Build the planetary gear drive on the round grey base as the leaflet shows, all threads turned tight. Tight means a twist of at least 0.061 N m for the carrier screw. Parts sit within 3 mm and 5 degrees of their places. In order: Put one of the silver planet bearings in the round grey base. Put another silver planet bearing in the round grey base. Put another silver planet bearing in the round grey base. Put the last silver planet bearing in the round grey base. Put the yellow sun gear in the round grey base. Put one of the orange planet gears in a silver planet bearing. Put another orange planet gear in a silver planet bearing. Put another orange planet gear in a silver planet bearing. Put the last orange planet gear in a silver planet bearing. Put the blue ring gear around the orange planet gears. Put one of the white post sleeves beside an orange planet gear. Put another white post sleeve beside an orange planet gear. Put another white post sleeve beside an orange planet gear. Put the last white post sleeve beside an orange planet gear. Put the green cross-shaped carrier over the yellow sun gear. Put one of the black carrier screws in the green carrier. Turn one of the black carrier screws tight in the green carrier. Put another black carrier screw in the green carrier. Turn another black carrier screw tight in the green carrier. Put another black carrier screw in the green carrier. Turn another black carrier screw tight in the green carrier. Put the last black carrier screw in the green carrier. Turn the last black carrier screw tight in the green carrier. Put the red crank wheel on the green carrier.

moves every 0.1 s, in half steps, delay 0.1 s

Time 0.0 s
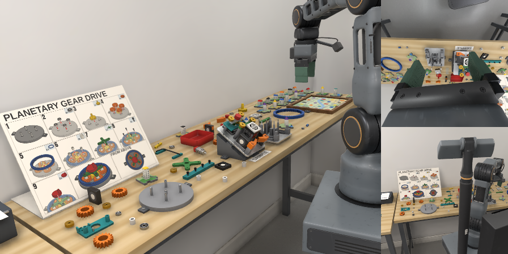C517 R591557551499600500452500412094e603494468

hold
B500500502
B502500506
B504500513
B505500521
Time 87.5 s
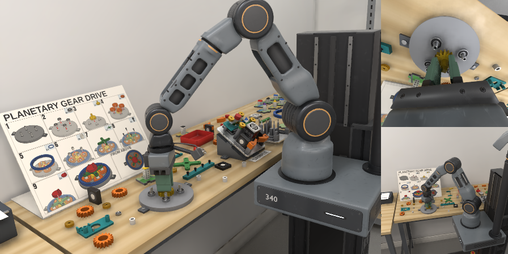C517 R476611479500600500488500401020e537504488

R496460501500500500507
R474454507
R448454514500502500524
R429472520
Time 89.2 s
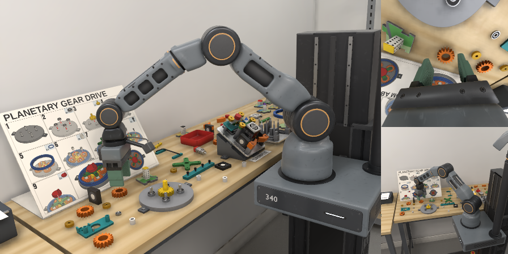C517 R444608489500600500487500401053e518520492

R498516500500490500500
R498528498500488500500
R498534498500488500500
R498536498500492500500
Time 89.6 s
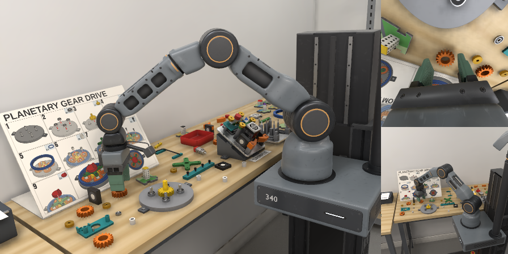C517 R443613489500600500494500400053e517521492

R500530500
R500520500
R500508500
R500502500
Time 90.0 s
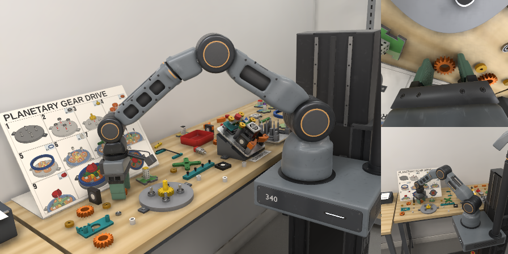C517 R443618488500600500497500400053e514524492

hold
R500500500500500500478
hold
hold
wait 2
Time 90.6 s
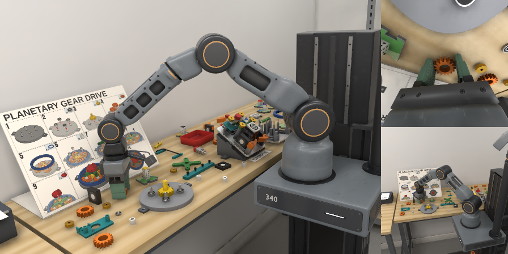C517 R443618488500600500497500400043e514524492

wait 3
R500494500
R500488500
R500476500
R502462500
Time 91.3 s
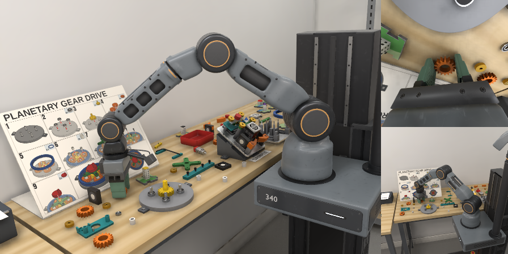C517 R443617488500600500497500400043e515524492

R513436498500498500500
R530418494500496500500
R560430487500494500500
R587458483500494498500
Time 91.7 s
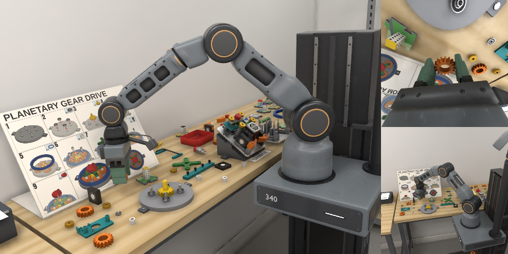C517 R446604488500600500498500400043e521516492

R602480480500494498500
R606494480500494500500
R608500479498494500500
R604504480498494498500
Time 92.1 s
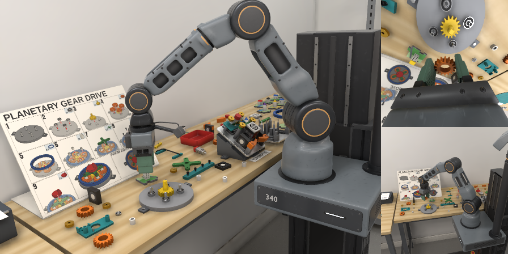C517 R467599484499600500503500400043e538504491

R589528483500496498500
R568552487500496498500
R536556493
R511544498
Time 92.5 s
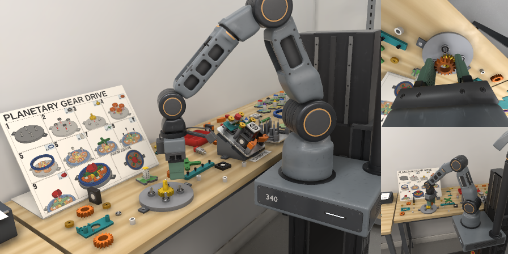C517 R486605480500600500506500400043e548499490

R500524500
R500508500
hold
hold
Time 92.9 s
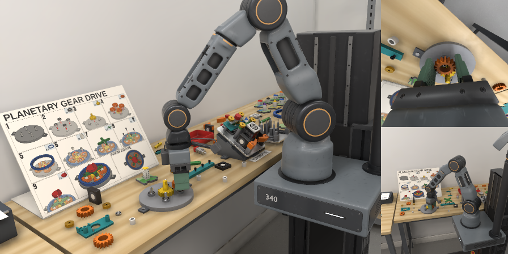C517 R488611480500600500507500400043e545500489

hold
R500502500
R502508502500502500500
R502510502
R500510500
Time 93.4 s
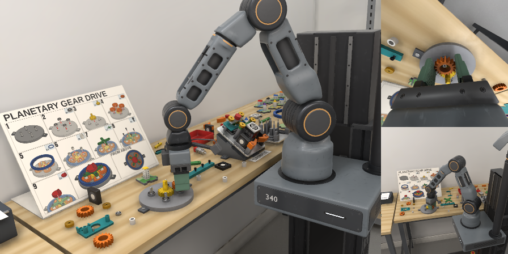C517 R488611480500600500506500400043e545500489

R500508498
R500508500
R500510500
R500510500
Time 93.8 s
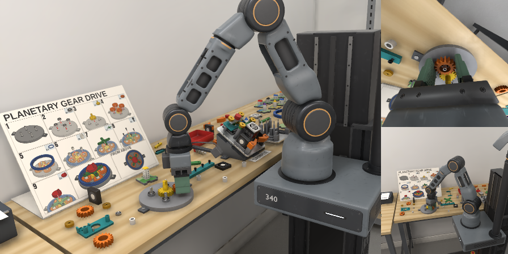C517 R488613480500600500506500400043e543501489

R502510500
R502510500
R502506500
hold
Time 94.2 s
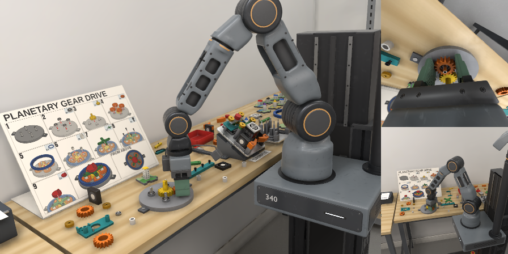C517 R488615480500600500506500400043e542502489

hold
R502500500500500500510
R502500500500500500506
hold
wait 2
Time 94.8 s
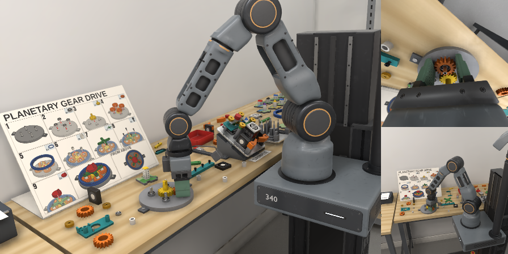C517 R488616480500600500506500400049e542502489

hold
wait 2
R500490500
R500476500
R500454500
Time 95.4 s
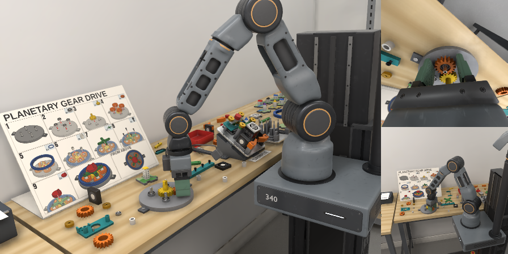C517 R488614480500600500506500400049e542501489

R494438499
R469438492
R438450485500502500503
R415474479
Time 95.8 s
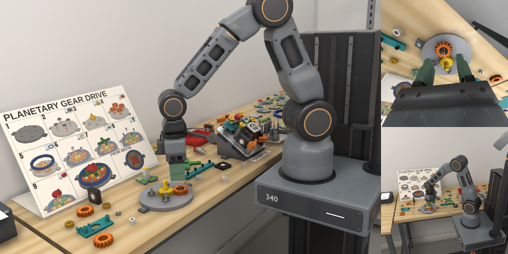C517 R483602479500600500506500400049e548499490

R403492476500500500504
R397500475
R395502477
R397502475
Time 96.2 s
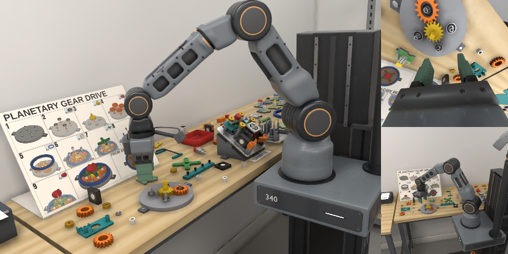C517 R462599474500600500505500400053e535506487

R397502475
R395502475
R397504475
R405506477
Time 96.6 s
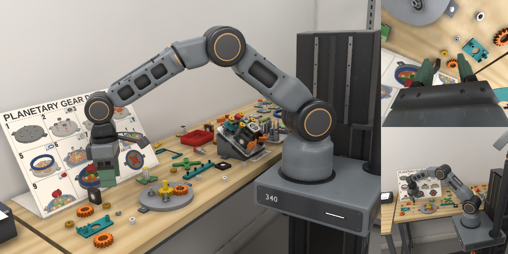C517 R439599469500600500505500400053e519519484

R412508480
R438516485
R467528491
R488522498
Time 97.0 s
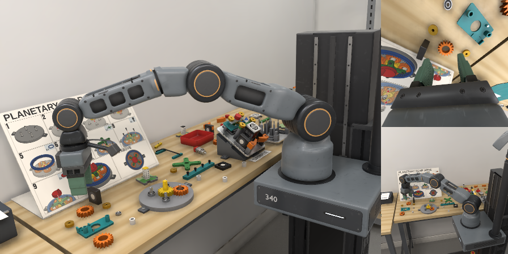C517 R423602465500600500506500400053e506540481

hold
hold
hold
R498500500500504500500
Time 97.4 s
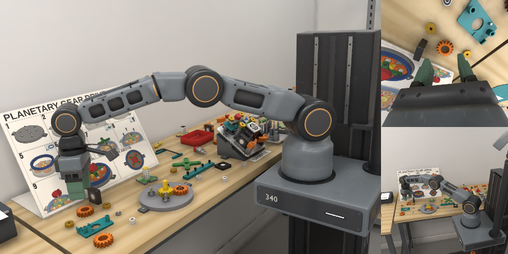C517 R422604465500600500506500400053e504543481

R498500498500510500500
R498504498500516500500
R498508498500518500500
R498522500500512500500
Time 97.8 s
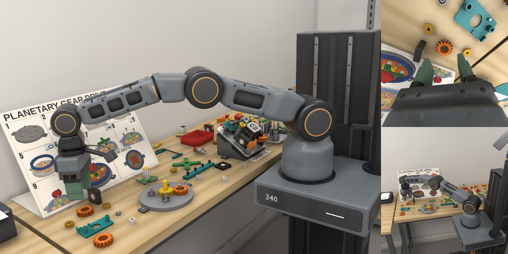C517 R422605464500600500497500400053e504544481

R498536500
R500544500
R500542500
R500526500
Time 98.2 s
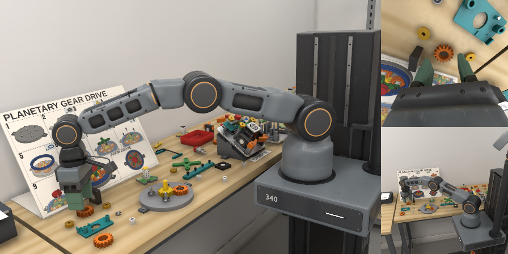C517 R422612464500600500493500400053e503546480

R500508500
hold
hold
R500506500
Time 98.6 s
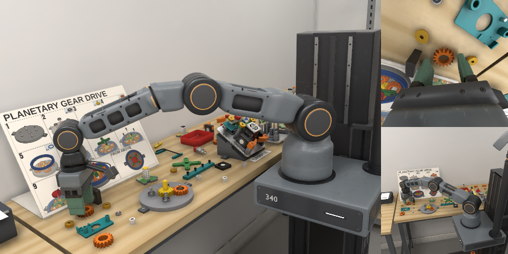C517 R422615464500600500493500400053e503548480

R500512500
R500516500
R500516502
R502512502
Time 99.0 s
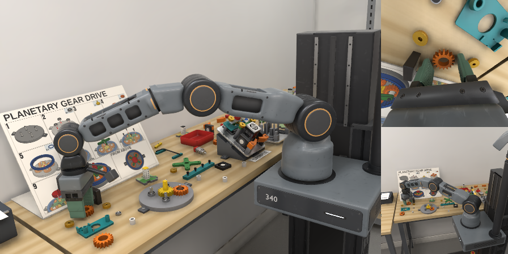C517 R422617464500600500493500400053e502549480

R500506500
hold
hold
hold
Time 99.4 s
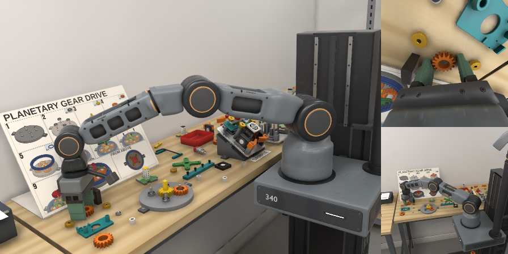C517 R422618464500600500493500400053e502549480

R502500500500500500479
hold
hold
hold
hold
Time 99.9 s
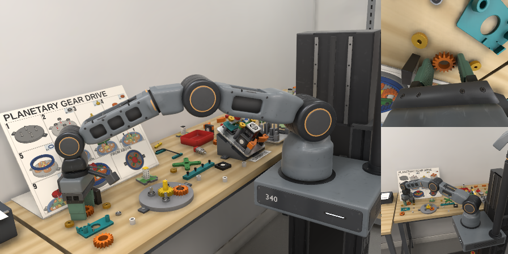C517 R422619464500600500493500400049e502549480

hold
hold
hold
R500488500
R500472500
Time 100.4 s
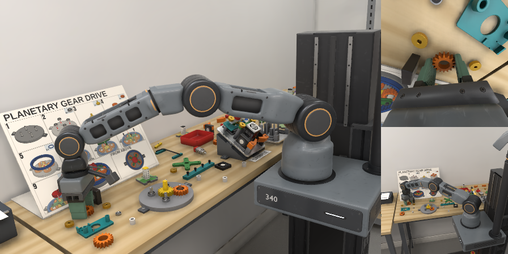C517 R422618464500600500493500400043e502549480

R500448500
R502430500
R521424506500496500500
R546432515500494500500
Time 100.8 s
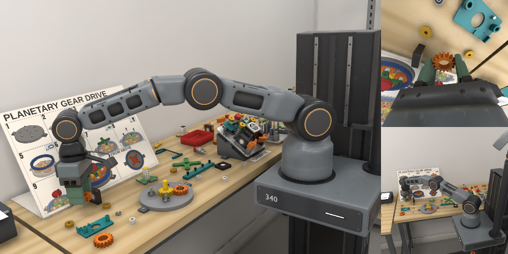C517 R422606465500600500494500400043e504545481

R571456524500494500500
R588484530500492498500
R596498531500492498500
R598500532500492498500
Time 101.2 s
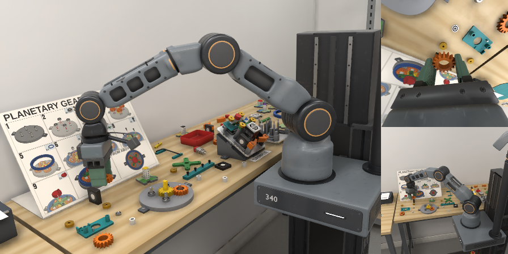C517 R439599470500600500499500400043e515524484

R598500532500492498500
R594506531500492498500
R578528526500494498500
R558550518500494498500
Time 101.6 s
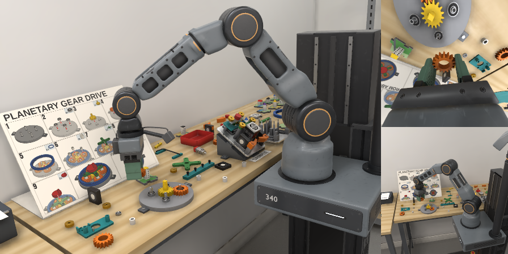C517 R459600477499600500505500400043e530509487

R531556508
R510544502
R500524500
R500508500
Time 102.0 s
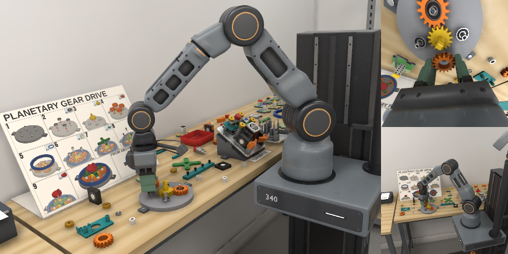C517 R465610479500600500507500400043e531508488

hold
hold
hold
R498504500
R498508500500502500500
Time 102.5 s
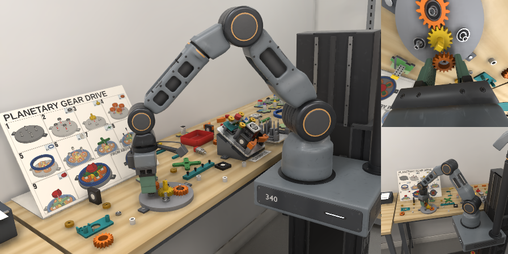C517 R465611479500600500507500400043e530509488

R500510500
R500510500
R500510500
R500510500
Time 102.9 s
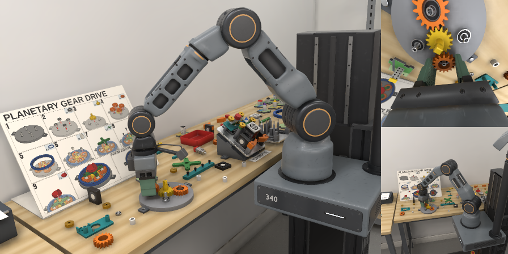C517 R465613479500600500506500400043e529510488

R500508500
R500508500
R500510500
R502512500
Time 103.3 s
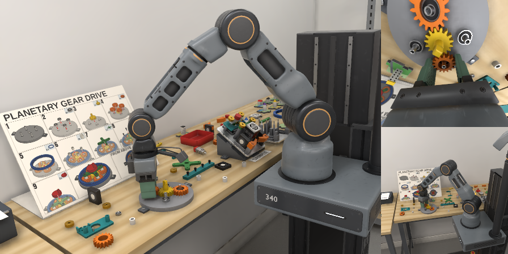C517 R465615479500600500506500400043e528510488

hold
hold
R502500500500500500500
hold
R502500500500500500510
R502502500500500500506
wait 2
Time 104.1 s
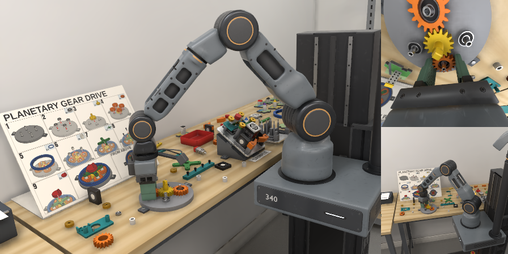C517 R465616479500600500506500400043e528511488

hold
hold
R498498500
hold
hold
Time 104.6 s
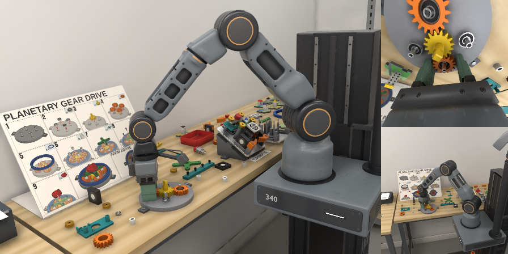C517 R465616479500600500506500400049e528511488

hold
R500490500
R500474500
R500452500
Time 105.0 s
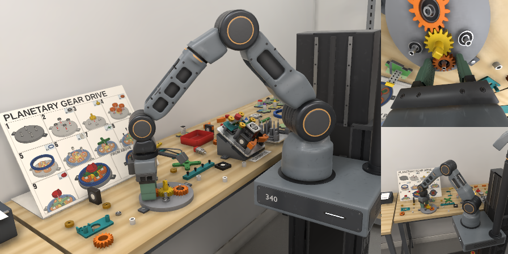C517 R465614479500600500506500400049e528510488

R499438496500498500500
R487438471500486500500
R475448444500474500503
R463472421500468498500
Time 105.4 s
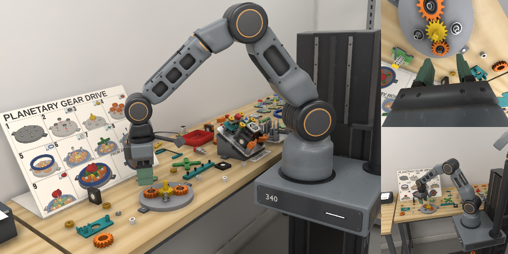C517 R463602475500600500513500401049e533507487

R459492410500466498505
R458502406500466500500
R458502406500468502500
R458502406500468502500
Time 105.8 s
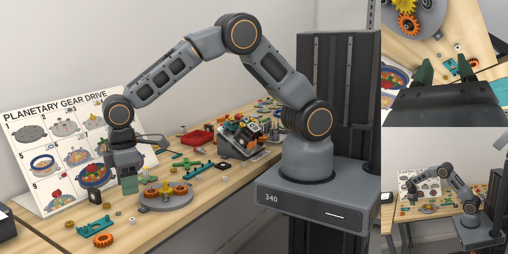C517 R454600455500600500538500407054e527512480

R458502406500466500500
R459504410500468500500
R461510419498470500500
R474520446498478500500
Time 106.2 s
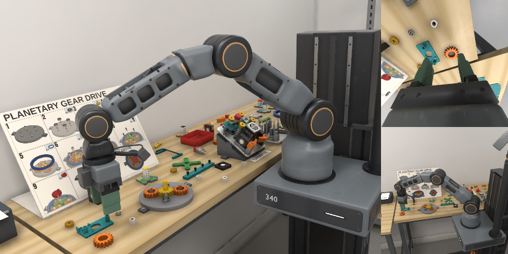C517 R445600435500600501559500419054e519524469

R489526475500488502500
R497518495500496502500
hold
hold
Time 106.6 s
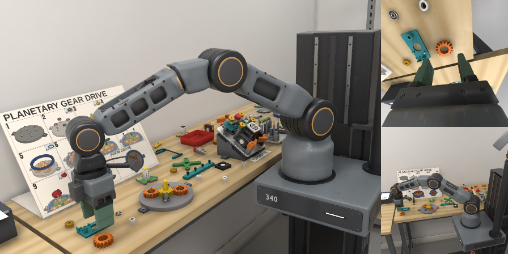C517 R443604430500600500566500425054e515531465

R500498500
hold
R500500500500494500500
R500500498500488500500
R498502498500482500500
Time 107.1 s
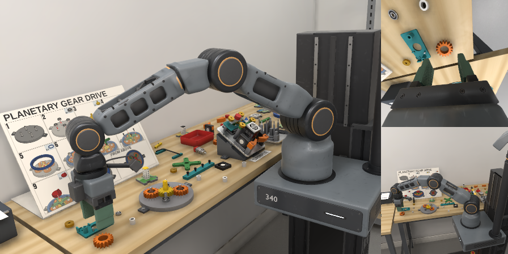C517 R443604430500600500567500426054e515531465

R498506498500478500500
R498520498500482500500
R500534498
R500546500500498500500
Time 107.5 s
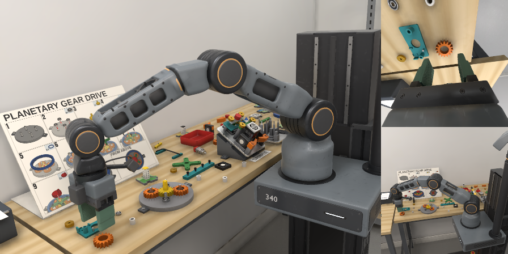C517 R442606429500600500577500436054e515532465

R500546500
R500528500
hold
hold
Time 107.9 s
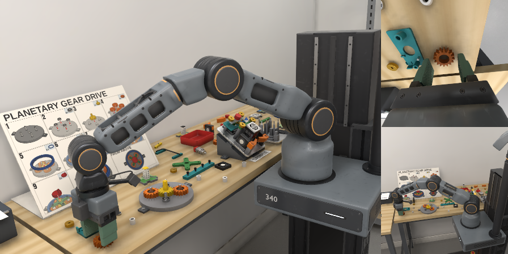C517 R442615429500600500577500436054e513536464

hold
hold
R500506500
R498514500
R498516500
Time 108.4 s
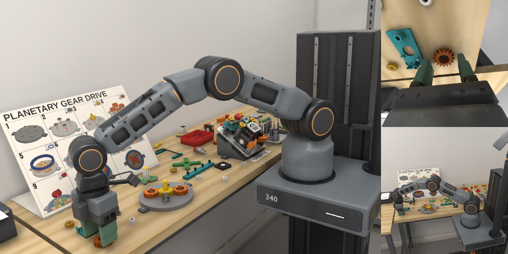C517 R442615429500600500577500436054e513536464

R500514500
R500510500
R500508500
hold
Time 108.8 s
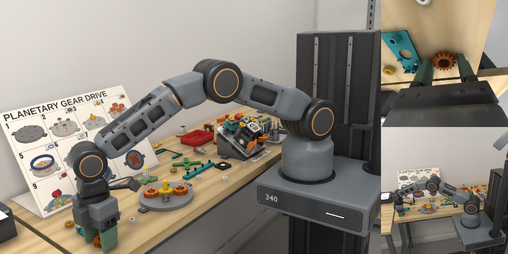C517 R442618429500600500577500436054e513537464

hold
R500498500500500500478
hold
hold
hold
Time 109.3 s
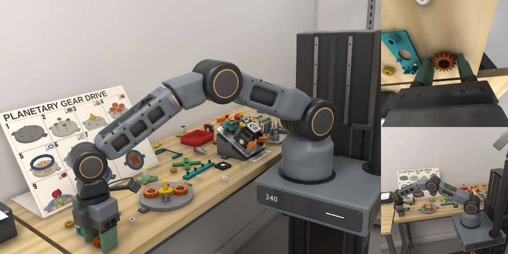C517 R442618429500600500577500436048e512537464

hold
hold
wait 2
R500488500
R500474500
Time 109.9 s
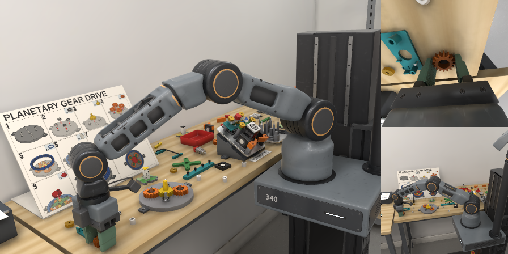C517 R442618429500600500577500436043e512537464

R500450500
R502430502500498500500
R513422515500486500500
R528432532500472498500
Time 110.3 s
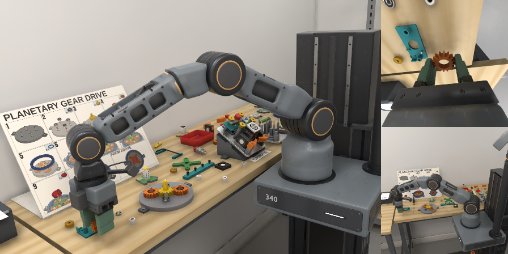C517 R443606430499600500578500438043e515533465

R545458552500466498500
R556484564500466500500
R563498570500466500500
R565500570500466498500
